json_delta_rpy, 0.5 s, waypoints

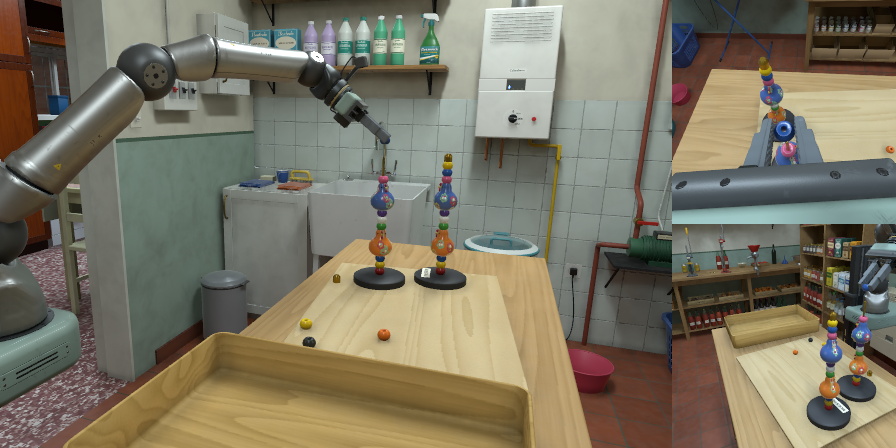R 575 -540 356, 13 -76 -64, -99 -17 0, 22. Camera -515 -803 406, 92 32 -22, 33 -94 2

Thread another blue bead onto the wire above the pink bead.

{"arm": {"position": {"x": -0.5, "y": -0.1, "z": -46.3}, "rotation": {"roll": 0.2, "pitch": 0.1, "yaw": 0.2}, "grip": 0.11}}
